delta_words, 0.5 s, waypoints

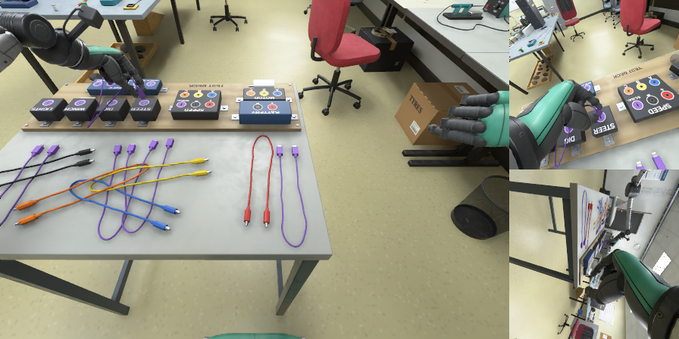R 342 266 321, -21 56 80, -97 0 -26, 12, tips 15 27 124, 15 66 125, 7 43 74, -10 40 66, -21 39 60. L -297 315 523, 35 94 5, 7 2 -100, 0, tips 8 -38 124, 25 -55 127, 7 -45 62, -10 -43 56, -22 -42 51. Base. Head 0 40. Camera 400, 0 77 64, 100 0 0

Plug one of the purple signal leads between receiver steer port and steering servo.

R right 0t500500500i500500500m499500500r500499500l500500500 L up 5t507492498i493509496m500500501r500500500l501500501 B500500500 E501500
